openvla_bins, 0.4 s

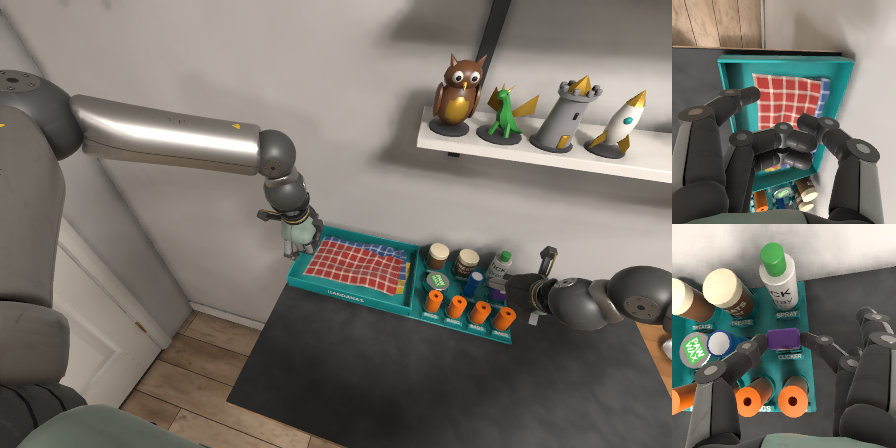R 396 147 671, 11 11 99, 95 28 -14, 29, tips 0 -25 145, 23 78 145, 0 22 146, -23 79 145. L -68 49 723, 10 48 87, 30 -85 44, 0, tips 0 22 137, 23 -32 146, 0 20 110, -23 20 110. Base. Camera 651, 0 -72 -69

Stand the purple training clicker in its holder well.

127 133 132 128 128 128 30 128 128 128 128 128 128 128 128 128 128 128 128 128 128 128 128 128 128 0 128 128 128 128 128 128 128 128 128 128 128 128 128 128 128
